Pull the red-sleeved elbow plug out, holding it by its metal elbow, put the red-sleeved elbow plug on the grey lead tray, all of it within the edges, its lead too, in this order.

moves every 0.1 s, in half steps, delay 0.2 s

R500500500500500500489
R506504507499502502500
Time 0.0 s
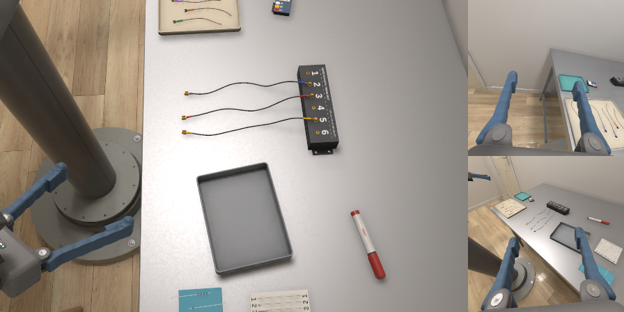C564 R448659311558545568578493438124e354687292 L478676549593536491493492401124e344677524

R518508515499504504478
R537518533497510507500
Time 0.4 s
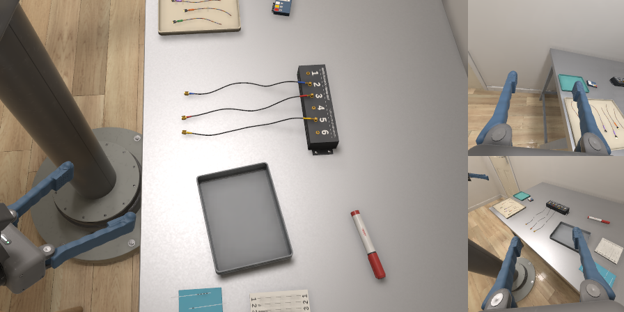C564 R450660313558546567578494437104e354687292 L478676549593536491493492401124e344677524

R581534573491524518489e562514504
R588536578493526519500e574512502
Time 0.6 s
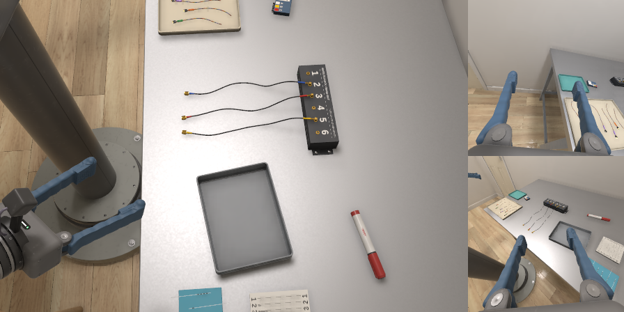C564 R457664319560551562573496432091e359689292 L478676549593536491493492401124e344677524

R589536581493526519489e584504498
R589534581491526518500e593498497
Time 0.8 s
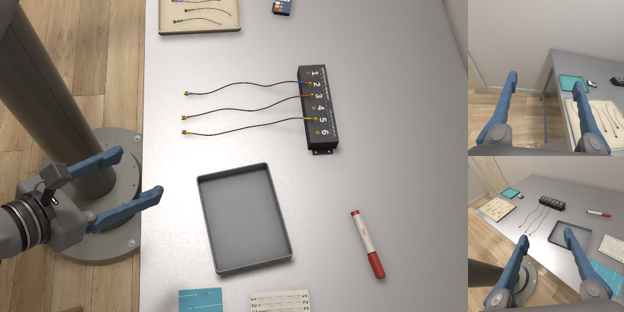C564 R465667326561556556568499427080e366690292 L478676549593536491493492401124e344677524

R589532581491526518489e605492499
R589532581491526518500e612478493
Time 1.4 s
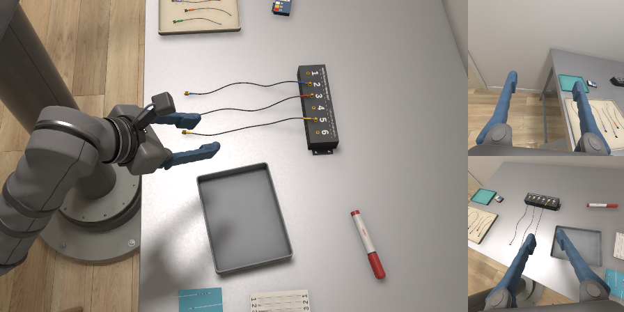C564 R489676348561570537550503413047e395683289 L478676549593536491493492401124e344677524

R587538580494524517489e633418505
R586540579494524517500e632406513
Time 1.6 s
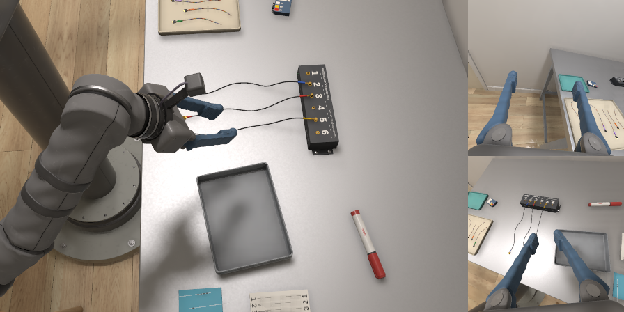C564 R497679355559575531543503410036e407677289 L478676549593536491493492401124e344677524

R586542577492524516489e631404528
R585546575492522516500e622418550
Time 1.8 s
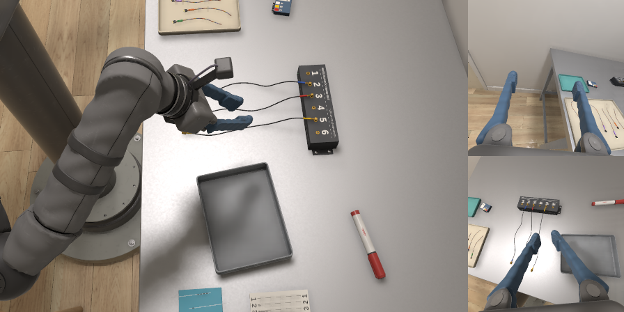C564 R503682360557577526538504407025e413674289 L478676549593536491493492401124e344677524

R585550575492522516500e613436570
R583554574494520515500e600454587
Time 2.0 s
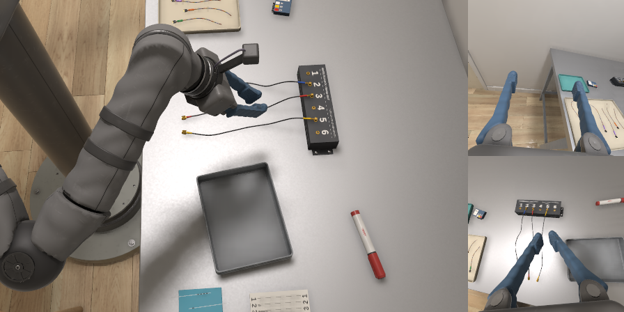C564 R512687369554582519529503404013e430662293 L478676549593536491493492401124e344677524

R579558575494520515500e588460595
R573560568495518513500e577460591
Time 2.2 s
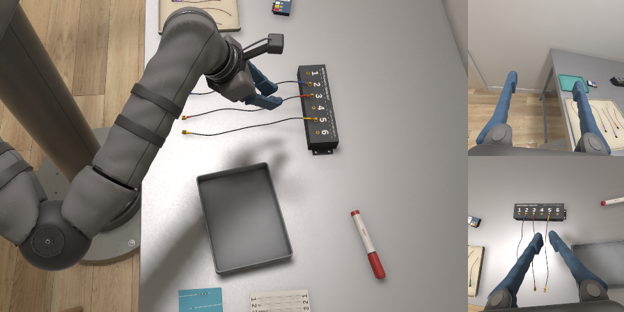C564 R520692375551585514523502403013e440657301 L478676549593536491493492401124e344677524

R563560560496516511500e563460583
R550552544497512507500e547466567
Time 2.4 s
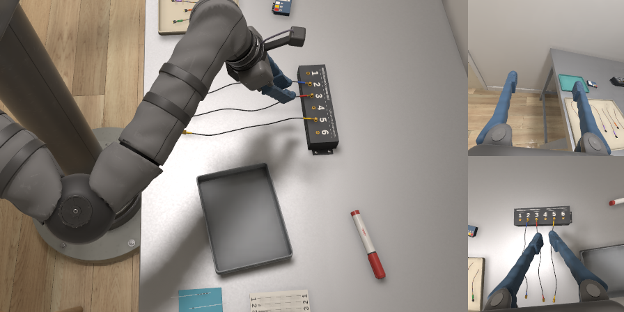C564 R527697382548587509517501401013e447653309 L478676549593536491493492401124e344677524

R535542532498508506500e532474551
R523528519e520482531
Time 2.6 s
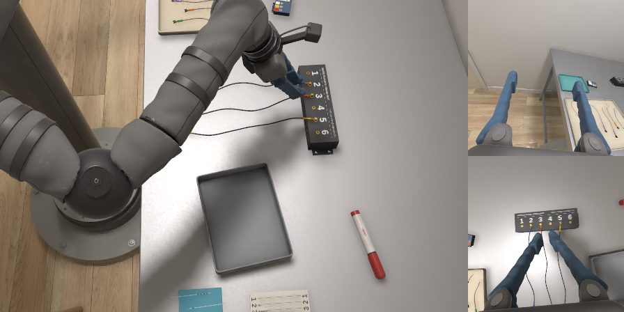C564 R531701385546589507513501401013e450651313 L478676549593536491493492401124e344677524

hold
hold
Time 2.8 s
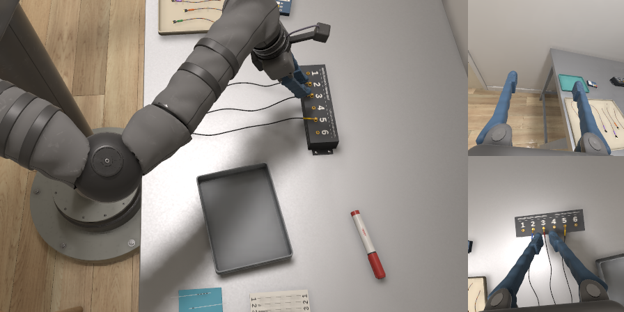C564 R534705388544589505511500401013e453649318 L478676549593536491493492401124e344677524

hold
R502500501
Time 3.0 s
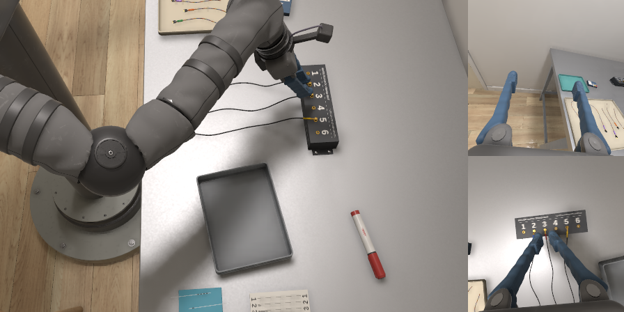C564 R535706389544590505511500401013e454648320 L478676549593536491493492401124e344677524

R507502503
R518506504e508490512
R528512506e514482520
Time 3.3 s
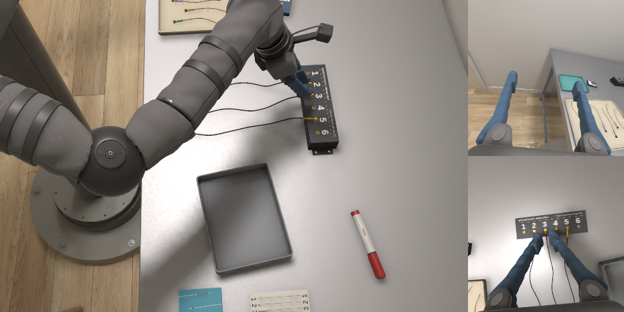C564 R535706389544589505511500401013e454648320 L478676549593536491493492401124e344677524

R537516505e516478525
R533524504500498500500e512482524
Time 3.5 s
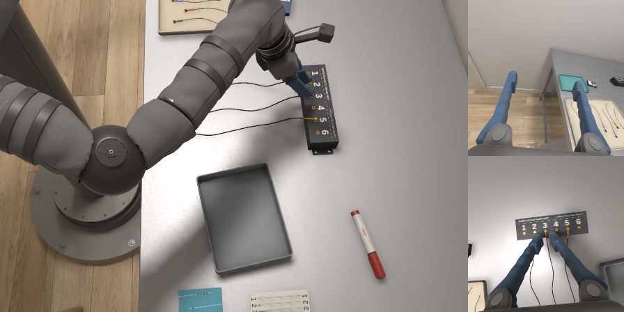C564 R536706389544590505511500401013e456646321 L478676549593536491493492401124e344677524

R526526504e510486519
R515526501e506490513
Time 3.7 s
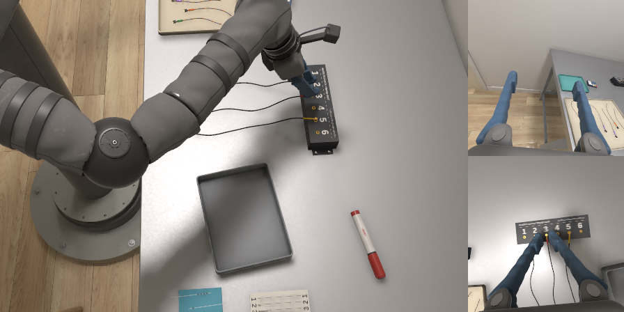C564 R540708390544590505511500401013e457645324 L478676549593536491493492401124e344677524

R508522501e504496508
R504518501e500500504
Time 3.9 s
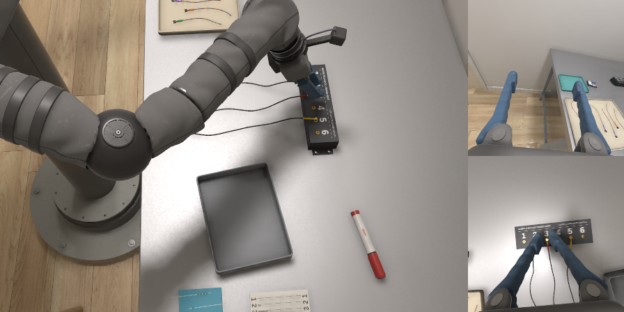C564 R541710390544590505512500401013e457644325 L478676549593536491493492401124e344677524

R502514501
hold
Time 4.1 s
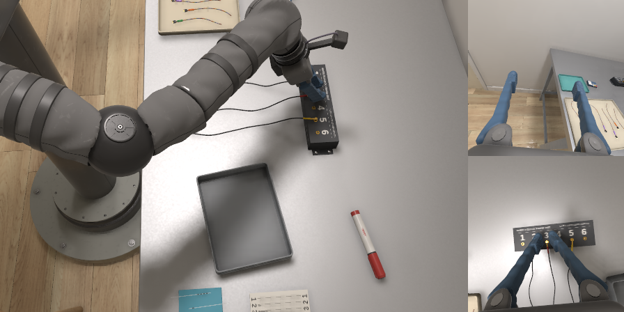C564 R543712390544590505512500401013e458643326 L478676549593536491493492401124e344677524

hold
R498502499500500500493
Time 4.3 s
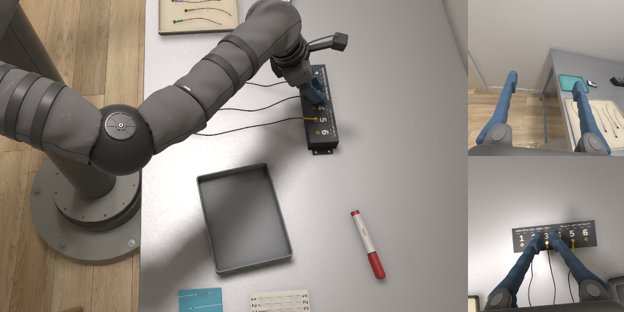C564 R543714390544590505512500401013e458644326 L478676549593536491493492401124e344677524

R498502499500500500493
R498502499500500500493
hold
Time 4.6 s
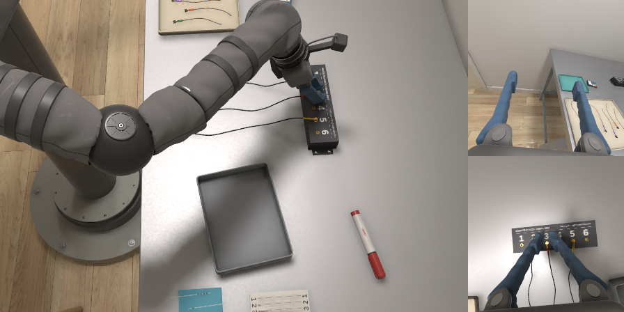C564 R543714390544589505512500401013e458644326 L478676549593536491493492401124e344677524

R500500500500500500493
hold
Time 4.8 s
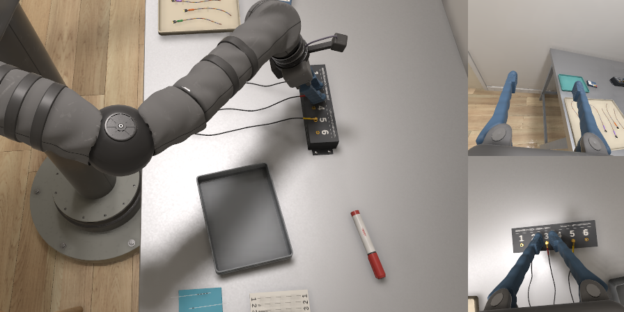C564 R542714390544589505512500401004e458644325 L478676549593536491493492401124e344677524

hold
hold
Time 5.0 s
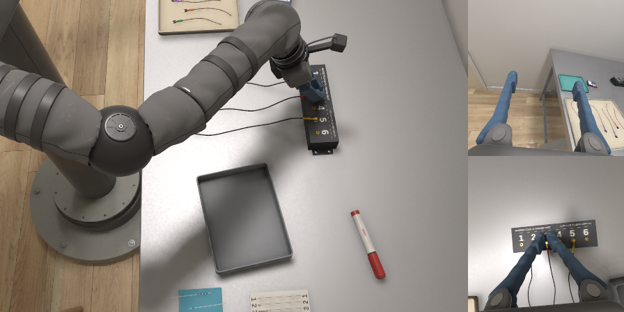C564 R542714390544589505512500401003e458644326 L478676549593536491493492401124e344677524

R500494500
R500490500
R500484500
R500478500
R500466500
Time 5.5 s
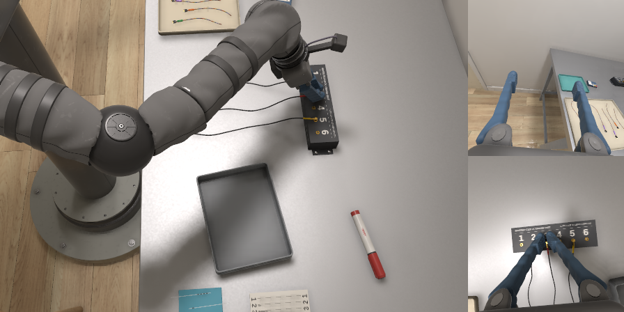C564 R542714390544590505512500401003e458644326 L478676549593536491493492401124e344677524

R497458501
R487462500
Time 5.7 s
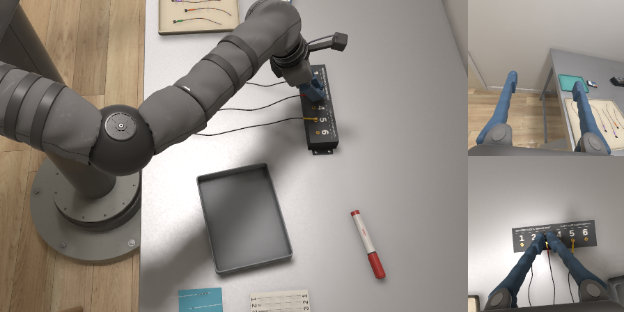C564 R542711390545589505512500401004e458642325 L478676549593536491493492401124e344677524

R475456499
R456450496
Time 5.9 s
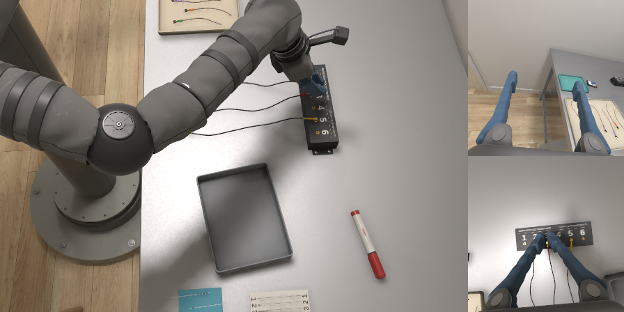C564 R542707390544589505512500401005e458640324 L478676549593536491493492401124e344677524

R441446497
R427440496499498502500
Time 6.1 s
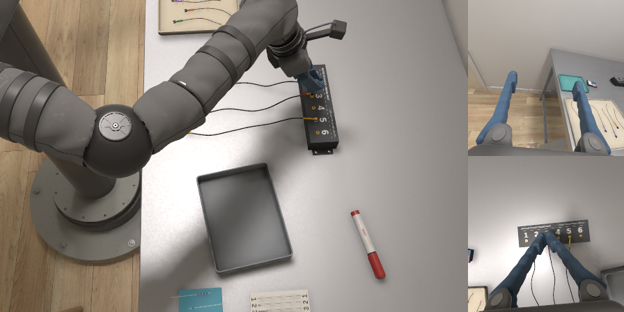C564 R540704390545589505512500401000e458639323 L478676549593536491493492401124e344677524

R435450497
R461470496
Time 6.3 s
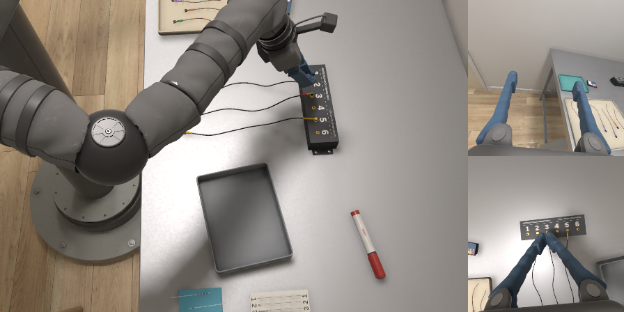C564 R532698390545589505512500401000e457634317 L478676549593536491493492401124e344677524

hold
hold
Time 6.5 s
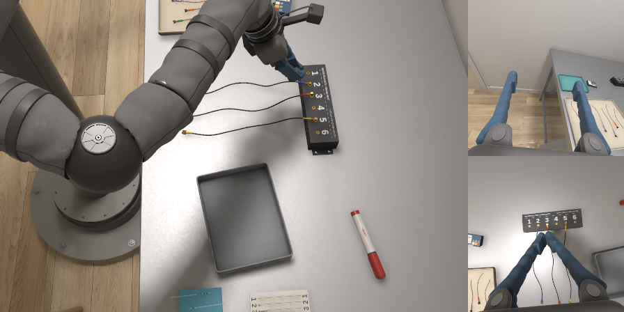C564 R528694389545589506513500401000e456632314 L478676549593536491493492401124e344677524

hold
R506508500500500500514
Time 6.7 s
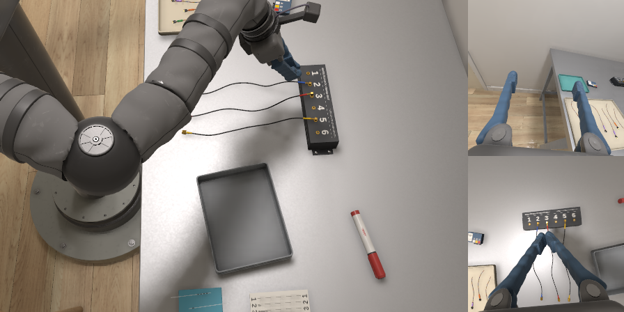C564 R527694389544589505513500401000e456632314 L478676549593536491493492401124e344677524

R515518501
R527532502
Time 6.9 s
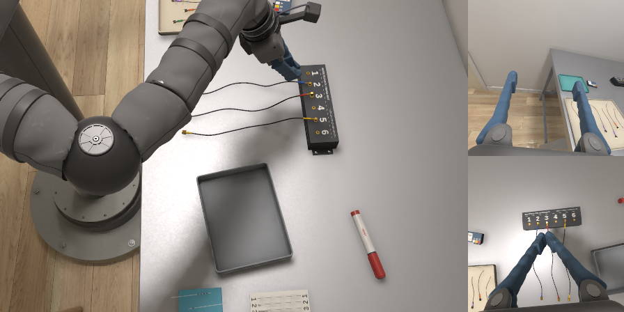C564 R527694389544590505513500401000e456632314 L478676549593536491493492401124e344677524

R538542501
R549552501500502500500
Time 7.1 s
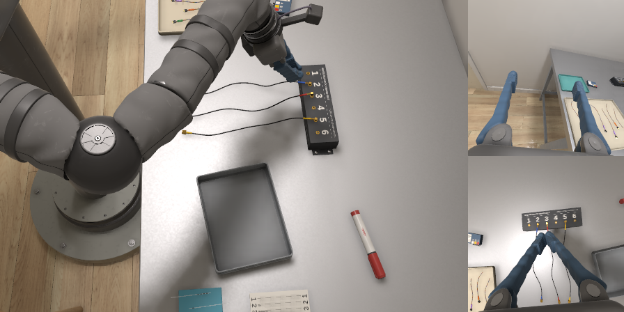C564 R529696389544590505513500401000e456632315 L478676549593536491493492401124e344677524

R552556503
R548552503
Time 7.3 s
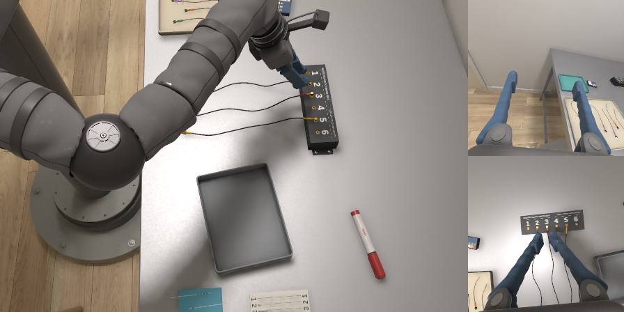C564 R534701389544590505512500401014e457636318 L478676549593536491493492401124e344677524

R537544503
R525534501
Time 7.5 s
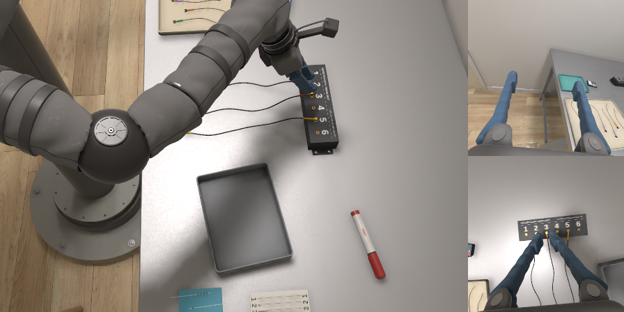C564 R538706390544590505512500401014e458639322 L478676549593536491493492401124e344677524

R515528501
R509520499
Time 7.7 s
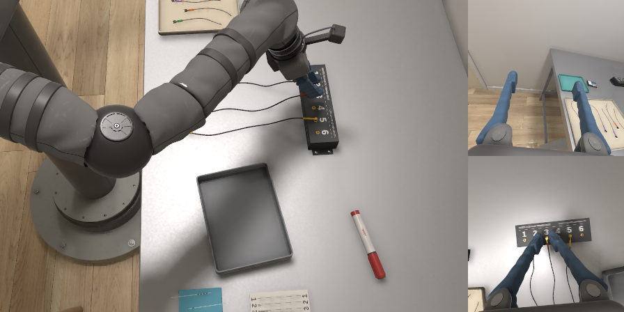C564 R541709390544590505512500401014e458641324 L478676549593536491493492401124e344677524

R504516500
R502510501
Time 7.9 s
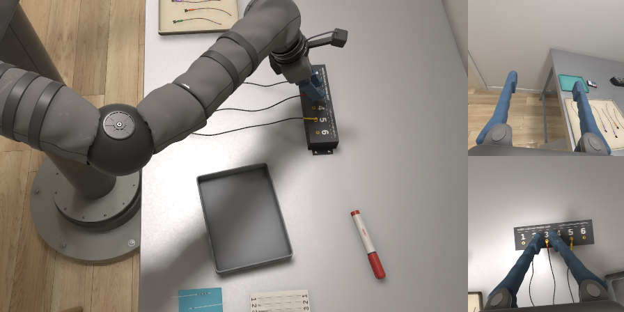C564 R542711390544590505512500401014e458642325 L478676549593536491493492401124e344677524

hold
hold
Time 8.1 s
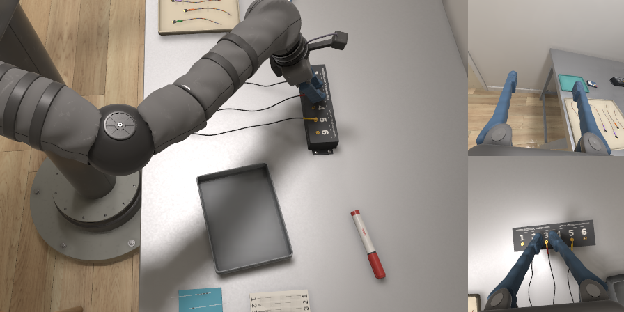C564 R542713390544590505512500401014e458643325 L478676549593536491493492401124e344677524

R500500500500500500486
hold
hold
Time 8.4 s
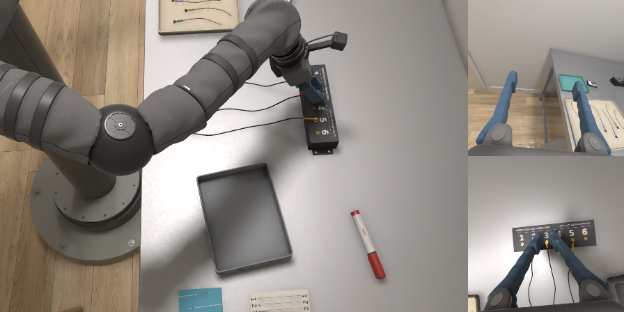C564 R542713390544590505512500401014e458643325 L478676549593536491493492401124e344677524

hold
hold
hold
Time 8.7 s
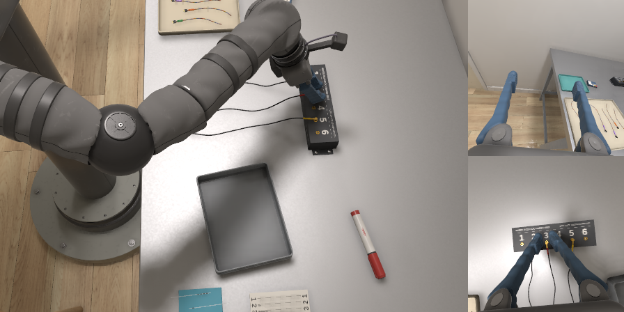C564 R542713390544590505512500401010e458643325 L478676549593536491493492401124e344677524

hold
hold
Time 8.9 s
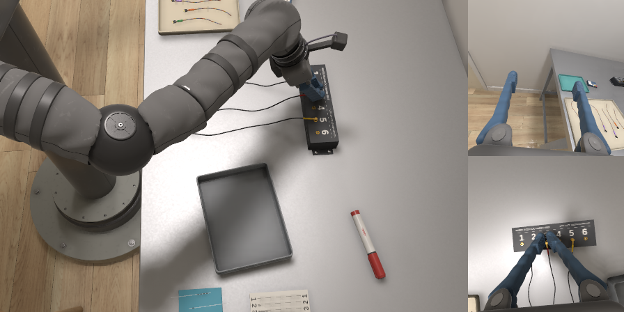C564 R542713390544590505512500401003e458643325 L478676549593536491493492401124e344677524

R500494500
R500490500
R500486500
R498484499
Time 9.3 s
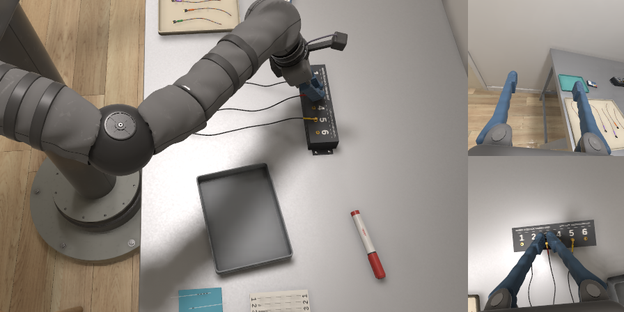C564 R542712390544590505512500401003e458642325 L478676549593536491493492401124e344677524

R500476500
R498468499
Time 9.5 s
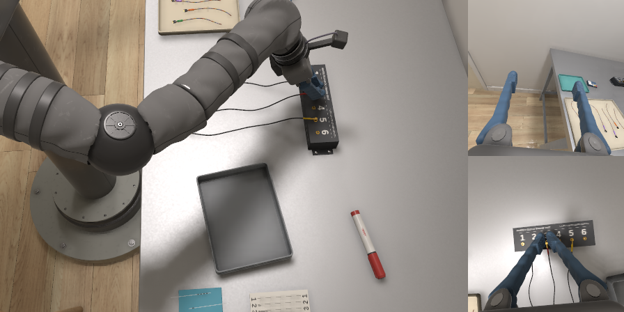C564 R542711390544590505512500401003e458642325 L478676549593536491493492401124e344677524

R487460500
R473456498
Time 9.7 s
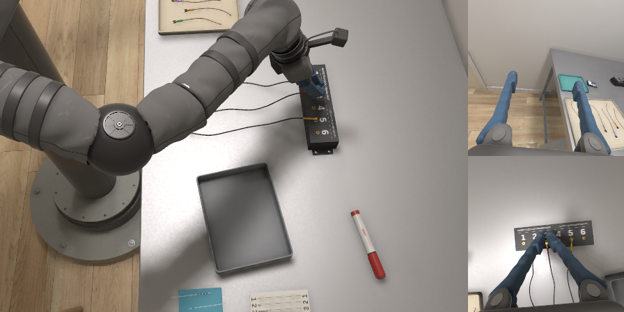C564 R542710390544590505512500401003e458641325 L478676549593536491493492401124e344677524

R456452498
R441446497
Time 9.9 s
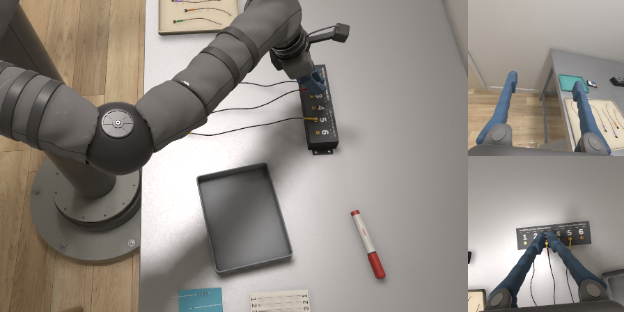C564 R542706390544590505512500401003e458639324 L478676549593536491493492401124e344677524

R427442496501498503500
R417438494
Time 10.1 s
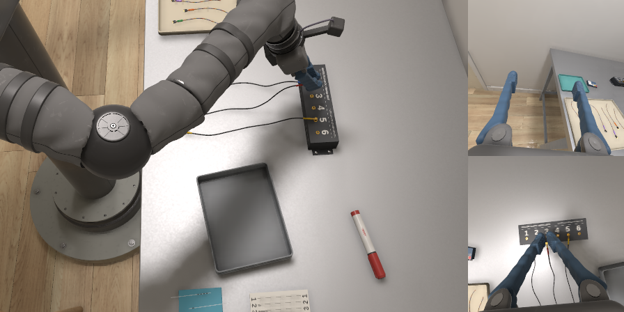C564 R538702390545589505512500401003e458637321 L478676549593536491493492401124e344677524

R411434492
R408432489499498504500
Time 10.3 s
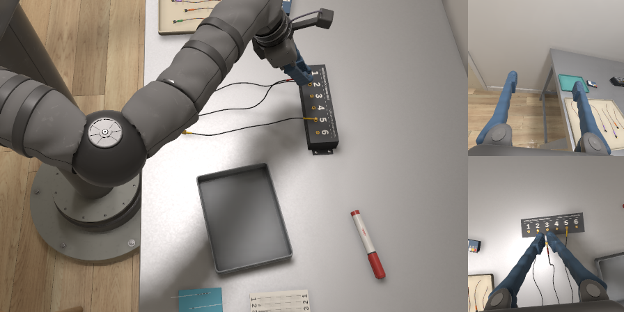C564 R530695389545589506512500401003e456632314 L478676549593536490493492401124e344677524

R408428484499496504500
R411426481
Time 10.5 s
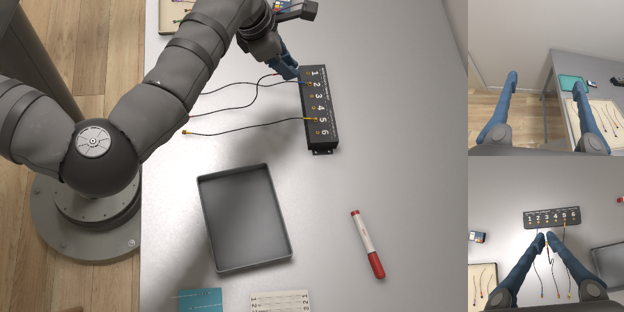C564 R524691389545589506513501401003e455630312 L478676549593536490493492401124e344677524

R419422476
R430420471499496504500
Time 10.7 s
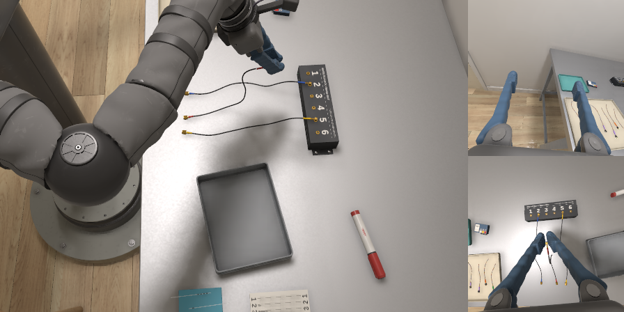C564 R514683388544589506514500401003e452623305 L478676549593536490493492401124e344677524

R444418466
R461416462499496504500
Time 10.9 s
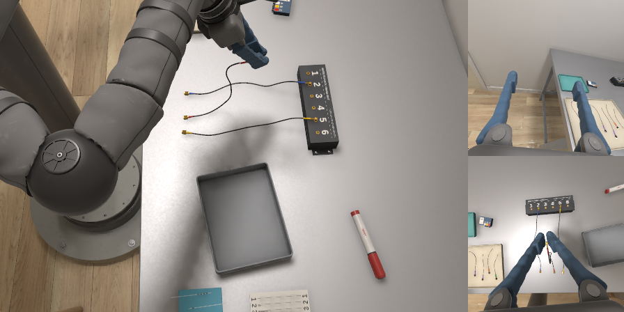C564 R508678386544589507515500401003e451621303 L478676549593536490493492401124e344677524

R481418454
R499420451501496503500
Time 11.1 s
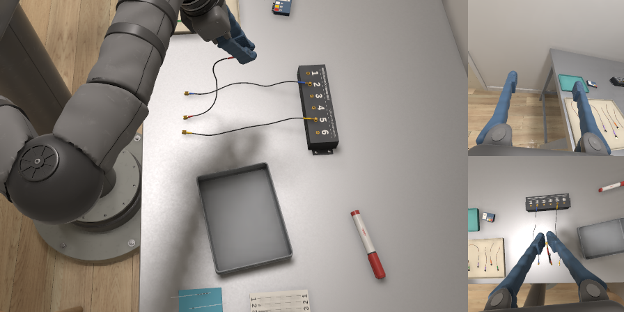C564 R502668382544590507516500401003e447614298 L478676549593536490493492401124e344677524

R520428448
R538436446499496502500
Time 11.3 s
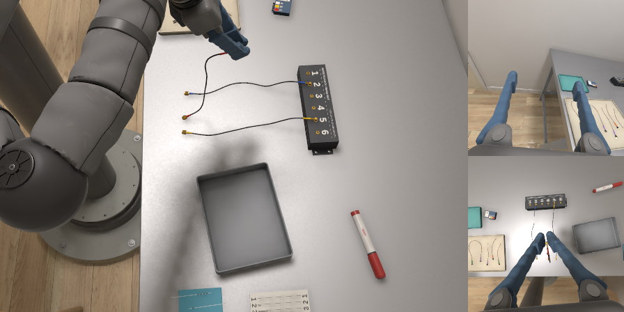C564 R500661378543590507517500401003e444610294 L478676549593536490493492401124e344677524

R553450445
R562462444500498500500
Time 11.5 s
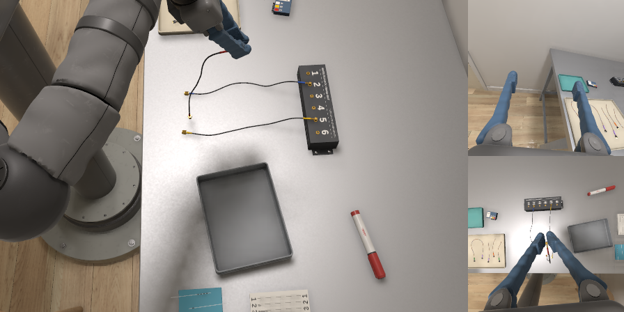C564 R502655374542590508518501402003e441608292 L478676549593536491493492401124e344677524

R568474444501498498500
R571484441501498498500
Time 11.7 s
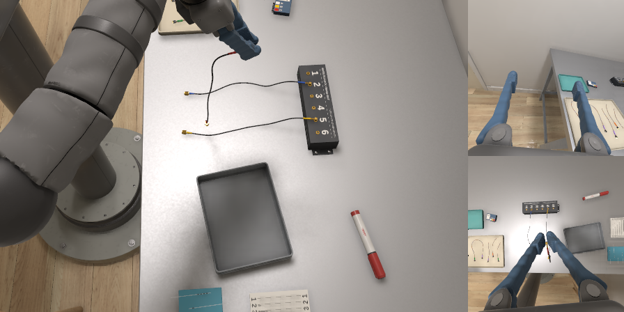C564 R507650369541591508519500402003e440606291 L478676549593536491493492401124e344677524

R569492441
R566498439498498499500
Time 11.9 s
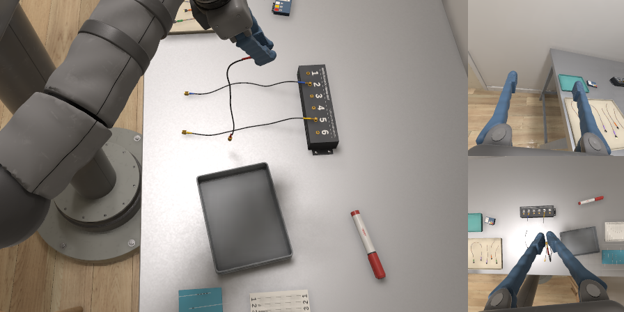C564 R513648364541591509520501402003e440606290 L478676549593536491493492401124e344677524

R557504438
R549506439
